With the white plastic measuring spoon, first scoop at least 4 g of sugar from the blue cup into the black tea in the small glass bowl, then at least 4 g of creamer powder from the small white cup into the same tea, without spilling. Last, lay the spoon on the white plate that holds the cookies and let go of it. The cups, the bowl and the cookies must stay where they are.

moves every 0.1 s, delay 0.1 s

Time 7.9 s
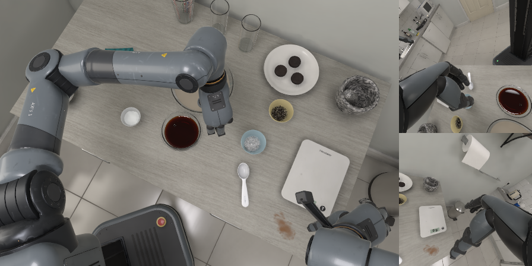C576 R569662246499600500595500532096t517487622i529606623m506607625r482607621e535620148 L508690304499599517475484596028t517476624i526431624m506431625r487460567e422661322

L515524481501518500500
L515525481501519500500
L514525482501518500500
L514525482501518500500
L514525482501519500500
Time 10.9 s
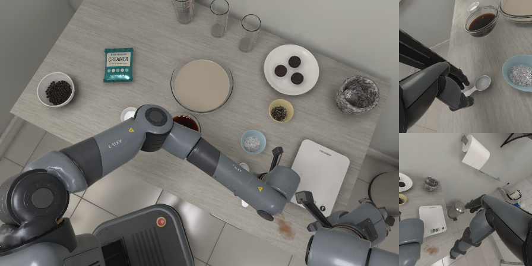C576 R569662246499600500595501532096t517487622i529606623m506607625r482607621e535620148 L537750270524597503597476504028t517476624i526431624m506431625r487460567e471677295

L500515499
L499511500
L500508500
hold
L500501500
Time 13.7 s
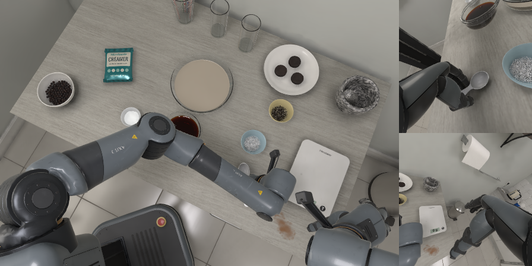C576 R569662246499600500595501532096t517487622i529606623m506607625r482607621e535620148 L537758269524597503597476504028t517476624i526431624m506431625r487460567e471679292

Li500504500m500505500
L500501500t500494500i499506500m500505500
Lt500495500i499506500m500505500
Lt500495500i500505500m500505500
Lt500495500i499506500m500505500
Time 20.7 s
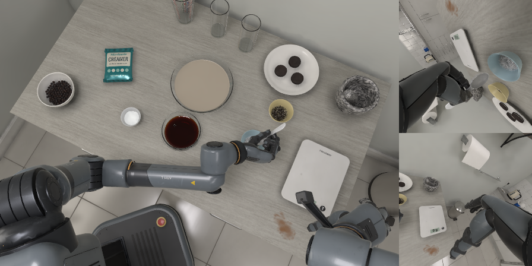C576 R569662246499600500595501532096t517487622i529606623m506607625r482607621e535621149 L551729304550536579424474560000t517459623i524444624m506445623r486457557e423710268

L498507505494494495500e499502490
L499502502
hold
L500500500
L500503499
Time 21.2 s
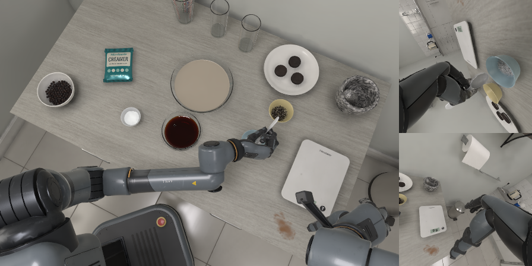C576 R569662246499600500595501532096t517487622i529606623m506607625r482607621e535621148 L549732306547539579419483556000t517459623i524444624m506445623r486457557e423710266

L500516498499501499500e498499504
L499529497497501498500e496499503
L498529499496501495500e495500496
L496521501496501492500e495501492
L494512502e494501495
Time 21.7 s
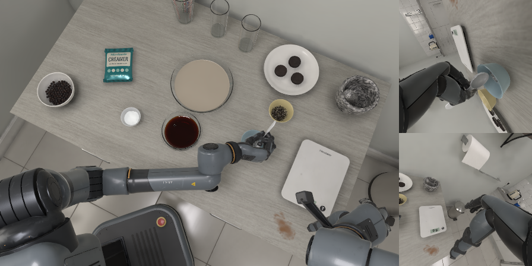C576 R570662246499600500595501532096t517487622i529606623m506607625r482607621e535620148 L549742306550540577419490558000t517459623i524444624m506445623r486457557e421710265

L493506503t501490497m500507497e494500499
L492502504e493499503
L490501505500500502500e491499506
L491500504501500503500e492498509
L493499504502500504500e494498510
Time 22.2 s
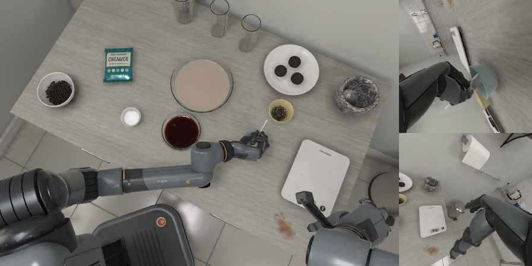C576 R569662246499600500595501532096t517487622i529606623m506607625r482607621e535621148 L545745308551540576419492558000t517460623i524444624m506447623r486457557e417710267

L494498503502500504500e495497509
L495499502502500504500
L495499503502500504500
L496498502502500504500
L497498501503500505500
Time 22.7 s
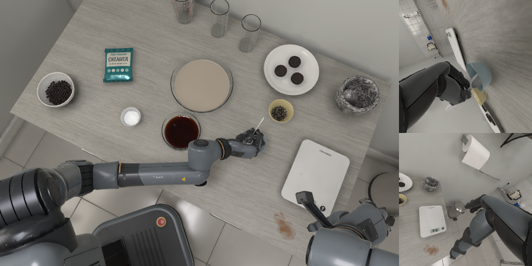C576 R570662246499600500595501532096t517487622i529606623m506607625r482607621e535620148 L542744309548541578420483557000t517460623i524444624m506447623r486457557e415708271

L499498501503500506500
L501497500504500509500
L502496498506500512500
L504497498507500513500
L506499497506500514500
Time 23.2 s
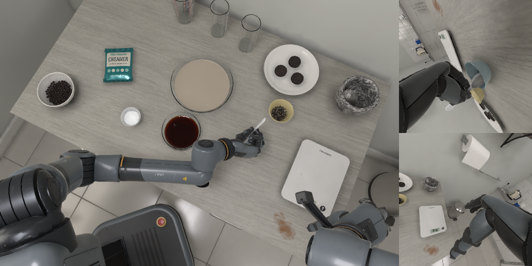C576 R569662246499600500595501532096t517487622i529606623m506607625r482607621e535620148 L541743309541541582424465555000t517460623i524444624m506447623r486457557e419706278

L506499497507499514500
L506499497507499514500
L505500497506500514500
L505500497506500513500
L505500497506500512500
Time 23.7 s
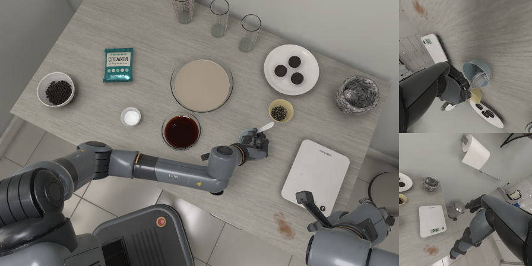C576 R570662246499600500595500532096t517487622i529606623m506607625r482607621e535620148 L544743308530539587437440549000t517460623i524444624m506447623r486457557e431705282

L506499496506500512500
L505499497505500511500
L505499498505500510500
L507496496505500510500
L510493494505499510500
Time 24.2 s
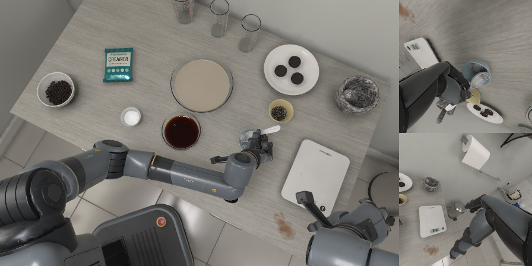C576 R569662246499600500595500532096t517487622i529606623m506607625r482607621e535620148 L547742307522535591452423542000t517460623i524445624m506447623r486457557e442703281

L511490494504499509500
L510489495503500507500
L506492497
hold
hold
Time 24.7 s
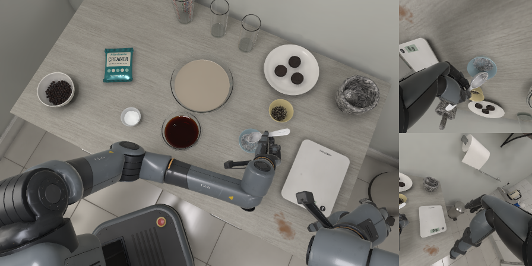C576 R570662246499600500595501532096t517487622i529606623m506607625r482607621e535620148 L551738304518532593461416537000t517460623i524445624m506447623r486457557e450701280

hold
hold
hold
L489489505500492500500
L477478510500484500500
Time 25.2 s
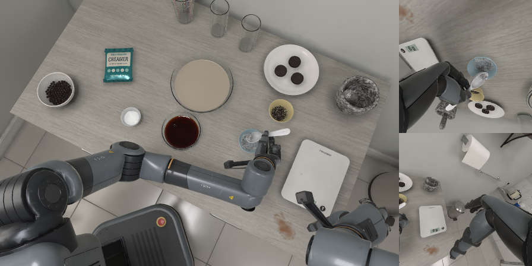C576 R570662246499600500595501532096t517487622i529606623m506607625r482607621e535620148 L551737305516532593461416536000t517460623i524445624m506447623r486457557e450701280

L468480513500482499500
L462487514500482499500
L459493514500483498500
L459495514500483498500
L458497514500483498500
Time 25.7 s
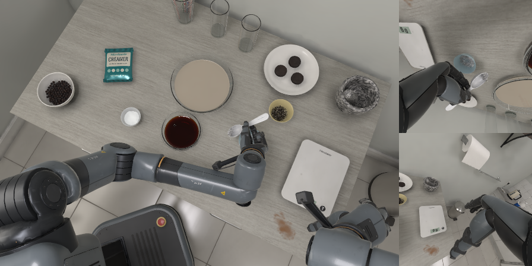C576 R569662246499600500595501532096t517487622i529606623m506607625r482607621e535621148 L530730312487533593449417522000t517460623i524445624m506447623r486457557e440704280

L458498513500484497500
L458499512501484496500
L458500512501484495500
L459500512501484493500
L462500510502484491500
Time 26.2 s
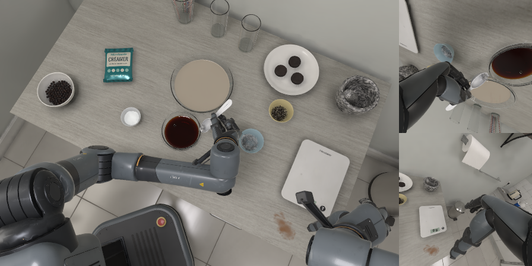C576 R569662246499600500595501532096t517487622i529606623m506607625r482607621e535621148 L507729319463536586438422505000t517460623i524445624m506447623r486457557e425707278

L469500507504486489500
L476500503505490488500
L482499499507494487500
L486498495509498485500
L487499493510500485500
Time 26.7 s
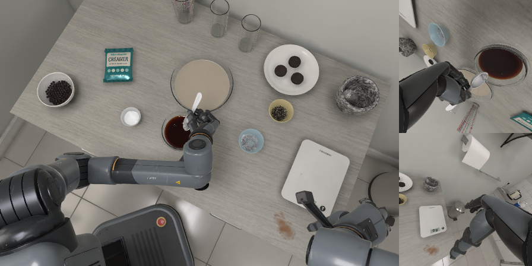C576 R570662246499600500595501532096t517487622i529606623m506607625r482607621e535620148 L492729320455538581422439486000t517460623i524445624m506447623r486457557e408707273

L487499493510501485500
L488499494509501484500
L489500494509502485500
L490501493510502485500
L490502494510502485500
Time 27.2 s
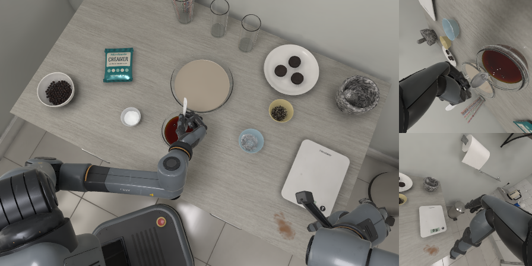C576 R569662246499600500595501532096t517487622i529606623m506607625r482607621e535620148 L486728317468534588408468479000t517460623i524445624m506447623r486457557e391702270

L490502494509502485500
L490502494509502484500
L490503495509502484500
L490503495509502484500
L490503495509503484500
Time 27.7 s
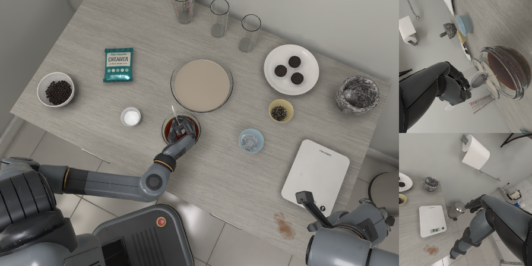C576 R569662246499600500595501532096t517487622i529606623m506607625r482607621e535620148 L481729314480526594402500479000t517460623i524445624m506447623r486457557e380695270

L490504496509503484500
L490504496508503485500
L491504496508503486500
L495503498505501491500
hold
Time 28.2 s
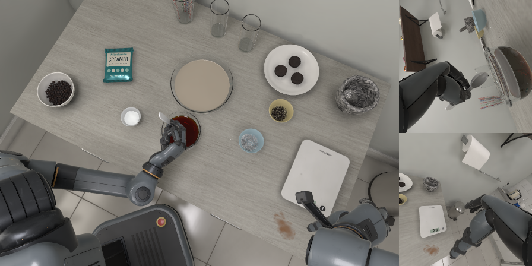C576 R569662246499600500595501532096t517487622i529606623m506607625r482607621e535620148 L476731311491515598405530487000t517460623i524445624m506447623r486457557e377692273

hold
L500499500500500500500
hold
L499500500
hold
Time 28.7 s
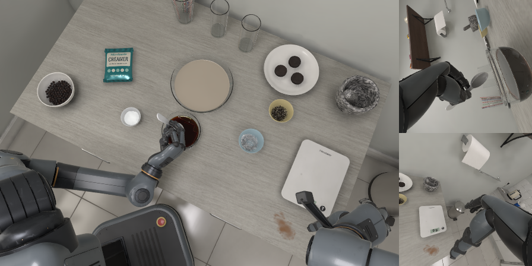C576 R569662246499600500595501532096t517487622i529606623m506607625r482607621e535620148 L476731311491515598406531487000t517460623i524445624m506447623r486457557e377692273

L500500500
L512493500498499501500
L530483499496498503500
L544481498494497505500
L550487498494498505500
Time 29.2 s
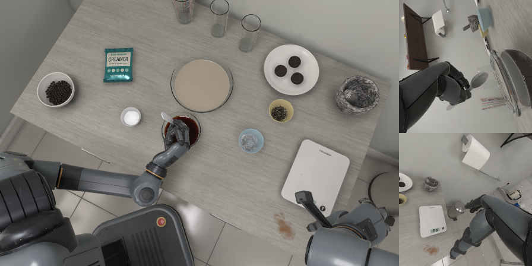C576 R569661246499600500595500532096t517487622i529606623m506607625r482607621e535620148 L484726311489519598405528484000t517460623i524445624m506447623r486457557e385698270

L553493497494498504500
L553496497494498503500
L552498497494499503500t501488496i500506498m500506496
L552501498494499503500e555512496
L553503498494498504500e556507500
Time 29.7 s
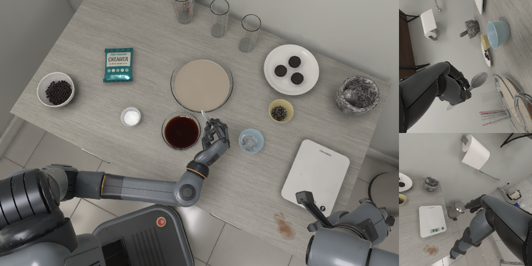C576 R569662246499600500595500532096t517487622i529606623m506607625r482607621e535620148 L513724310483528594404518477000t517460623i524444624m506447623r486457557e414709266

L553505497494499504500e557501507
L550511497494499503500e555495512
L547517499493499504500e552491511
L533514500494499503500e537491507
L514506500e515495504
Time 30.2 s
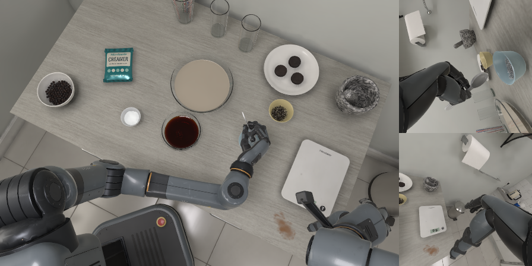C576 R570662246499600500595500532096t517487622i529606623m506607625r482607621e535621148 L541730309477536590404508472000t517460623i524444624m506447622r486457557e442707270

hold
hold
hold
hold
L503518502496494504500e514496501
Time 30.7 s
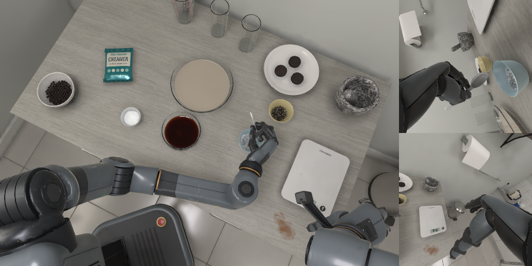C576 R569662246499600500595500532096t517487622i529606623m506607625r482607621e535621148 L542731309477538590404508472000t517460623i524444624m506447622r486457557e442706271

L504532503493489507500e528491502
L503527502495492505500e522491504
L501518501
L499511500499500500500
L498506499498501501500
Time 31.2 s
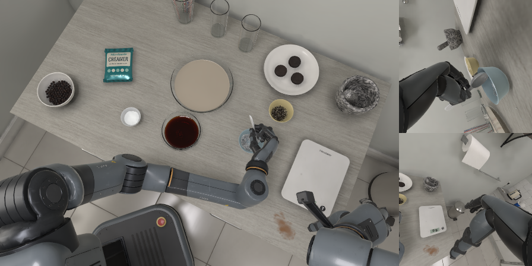C576 R570662246499600500595501532096t517487622i529606623m506607625r482607621e535621148 L543743310465541584408499462000t517460623i524444624m506447622r486457557e451703272

L498504499498500503500
L498503499498500505500
L497503499497500506500
L496502498496500507500e501499504
L495500497497500507500e501498506
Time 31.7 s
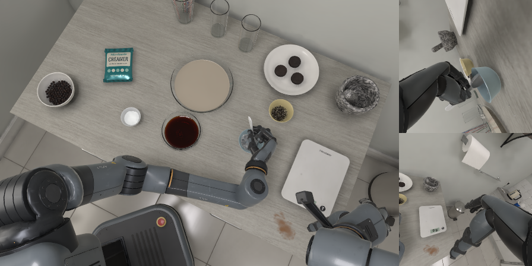C576 R570662246499600500595501532096t517487622i529606623m506607625r482607621e535621148 L541745309462542582408490462000t517460623i524444624m506447622r486457557e451703272

L494499498497500506500e500499505
L494499497497500505500e498500502
L493500497498500505500
L493499497498500504500
L494499497498500504500
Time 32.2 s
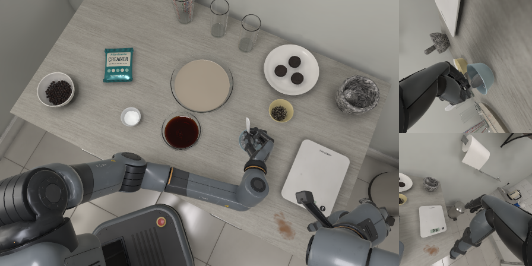C576 R570662246499600500595501532096t517487622i529606623m506607625r482607621e535621148 L538745308458542580409478463000t517460623i524444624m506447622r486457557e450703273

L495499498499500504500
L496499498499499505500
L497498498498499505500
L499497499497500506500
L501497500495500509500
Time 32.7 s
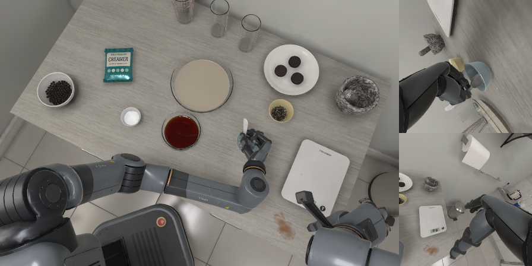C576 R570662246499600500595501532096t517487622i529606623m506607625r482607621e535621148 L535744307453541579412469464000t517460623i524444624m506447622r486457557e451703272

L502497501494500511500e513493503
L503498501494500512500e516490507
L504499502495500512500
L505499502495500512500
L504498501495500511500
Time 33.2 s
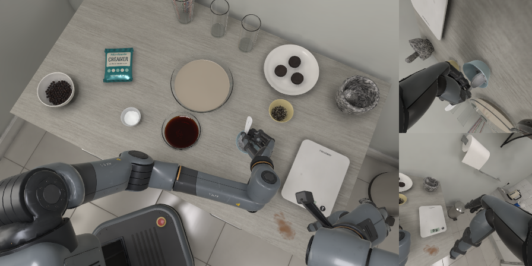C576 R569662246499600500595501532096t517487622i529606623m506607625r482607621e535620148 L537743307445538575421448468000t517460623i524444624m506447622r486457557e459699273

L504498501495500510500
L504498502495500510500
L504498502495500510500
L504498501495500510500
L505498501495503510500
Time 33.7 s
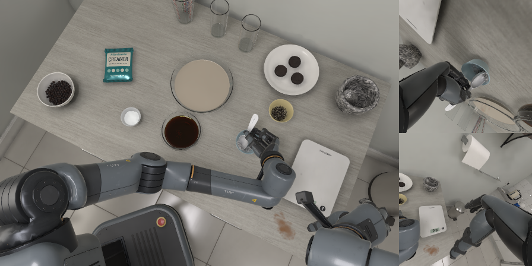C576 R569662246499600500595500532096t517487622i529606623m506607625r482607621e535620148 L539742308438533571433430474000t517460623i524444624m506447622r486457557e468694271

L506499500495506510500
L507499499496508509500t500489496m500505497
L508499498497509509500
L508499498497509509500
L508499498497509508500
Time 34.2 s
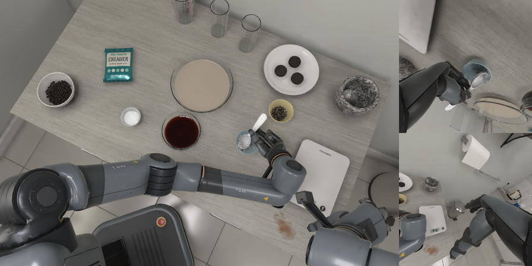C576 R569662246499600500595500532096t517487622i529606623m506607625r482607621e535620148 L542741308442527577445417487000t517460623i524444624m506447622r486457557e474690269

L508499498498510508500
L508499497498511509500
L508499496498511510500
L508499497498511510500
L507499496499510510500
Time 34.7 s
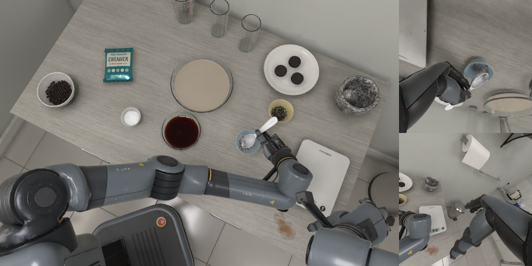C576 R569662246499600500595501532096t517487622i529606623m506607625r482607621e535620148 L547741307454521586460408500000t517460623i524444624m506447622r486457557e478686267

L506500495500510510500
L506500495500511510500
L505500495500511510500
L504500494501511510500
L503501494502511509500
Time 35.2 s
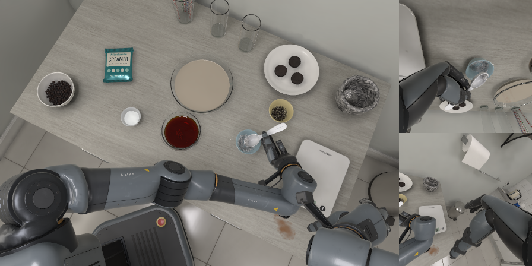C576 R570662246499600500595501532096t517487622i529606623m506607625r482607621e535620148 L551740305469513594479402507000t517460623i524444624m506447622r486457557e481684263

L503501494502511509500
L502501495501510508500
L501500497501506505500
hold
L500500500
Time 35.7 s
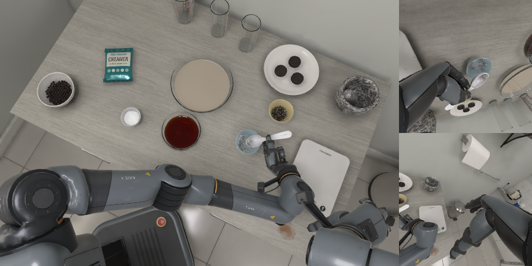C576 R569662246499600500595501532096t517487622i529606623m506607625r482607621e535620148 L553741302483507598493400506000t517460623i524444624m506446622r486457557e481685262

hold
hold
hold
hold
hold
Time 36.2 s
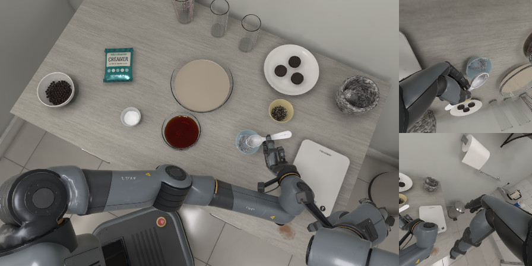C576 R569662246499600500595501532096t517487622i529606623m506607625r482607621e535620148 L553741302483507598493400506000t517460623i524444624m506446622r486457557e481684262

hold
L489492500500502500500
L478483502500504499500
L470481505500505499500
L462486506499505498500e452528523
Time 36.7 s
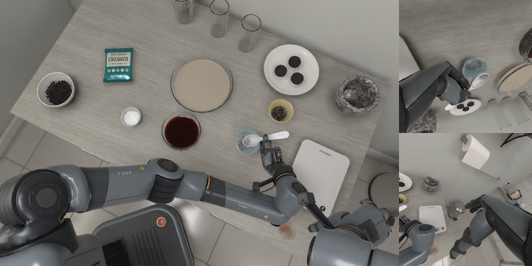C576 R570662246499600500595501532096t517487622i529606623m506607625r482607621e535620148 L547736303488508599493401507000t517460623i524444624m506446622r486457557e468694272

L455491506499505496500e444528518
L452494506499505495500
L452496507499505494500
L452497508498505492500
L452498508496505489500
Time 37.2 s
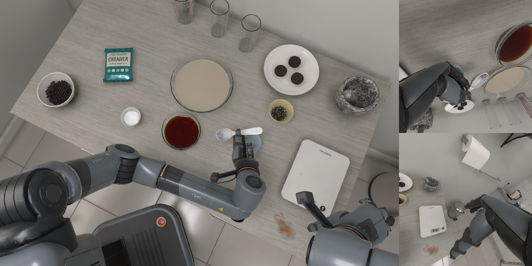C576 R570662246499600500595501532096t517487622i529606623m506607625r482607621e535621148 L523733306499513599484402513000t517460623i524444624m506446622r486457557e436704281

L455497507494504487500
L460496506493504485500t502489496i500507497m500505498
L468495506493504484500
L475495506493503484500
L481495505492502485500
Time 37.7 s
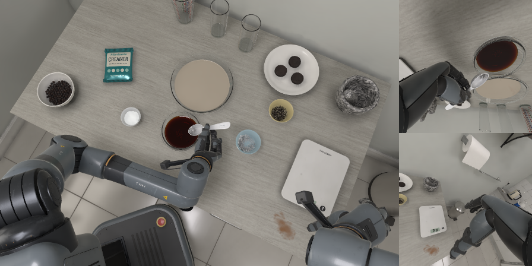C576 R569662246499600500595501532096t517487622i529606623m506607625r482607621e535621148 L502731309513524596460413527000t517460623i524445624m506446623r486457557e402700285

L486495504491502485500
L488495505492501484500
L487496506492501483500
L486498507492501483500
L487499507492500484500
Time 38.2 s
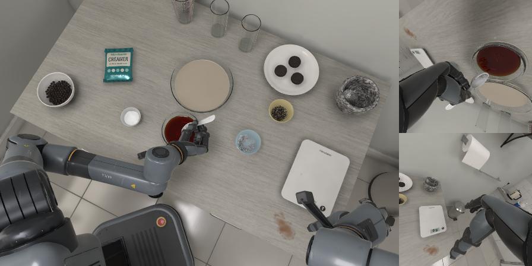C576 R570662246499600500595501532096t517487622i529606623m506607625r482607621e535621148 L495729312524534591436435541000t517460623i524445624m506446623r486457557e381691282

L488499507492500484500
L489499506492501484500
L489500506492501483500
L488501506492500483500
L489501505492501483500
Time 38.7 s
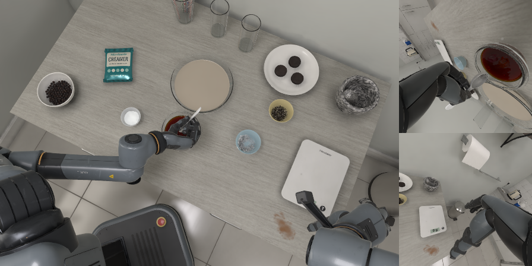C576 R570662246499600500595501532096t517487622i529606623m506607625r482607621e535621148 L488729315536539585421465550000t517460623i524445624m506446623r486457557e368685269

L490502505492501484500
L490502505492501484500
L490502506492501483500
L490502506491501483500
L491503505491501484500
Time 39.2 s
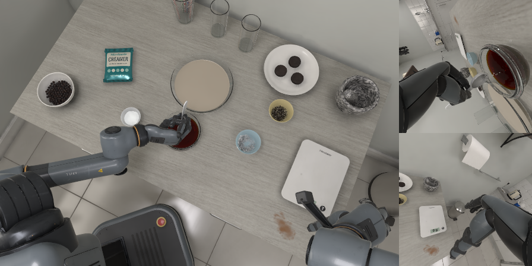C576 R569662246499600500595501532096t517487622i529606623m506607625r482607621e535621148 L483730318549538578416500554000t517460623i524445624m506446623r486457557e365684256

L490504505492500484500
L491503505493500486500
L496502503496500492500
hold
L500500500
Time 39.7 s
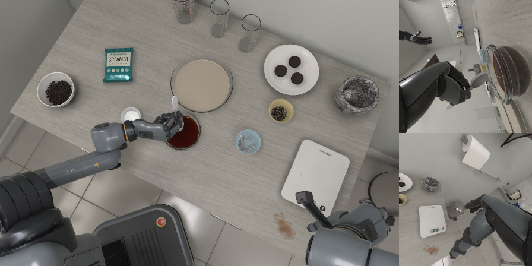C576 R569662246499600500595501532096t517487622i529606623m506607625r482607621e535621148 L480731320558535573419525552000t517460623i524445624m506446623r486457557e366686252

hold
hold
hold
hold
hold
